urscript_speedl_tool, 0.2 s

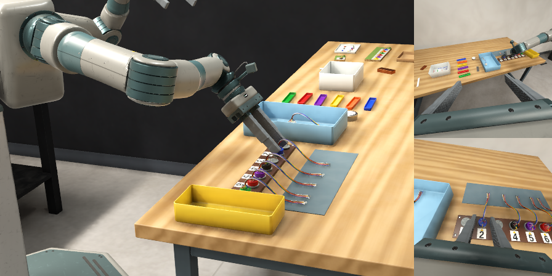R 149 658 1654, 62 72 -31, -45 0 -90, 40. L -109 371 2210, 64 54 -56, -60 -11 -79, 128. Camera 1492, -2 35 93, 100 5 0

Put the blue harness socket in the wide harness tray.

speedl(in_tool([-0.001, -0.003, 0.001, 0.00, 0.00, 0.00]), a=5) # right
rq_move(255) # right
speedl(in_tool([0.000, 0.000, 0.000, 0.00, 0.00, 0.00]), a=5) # left
rq_move(0) # left
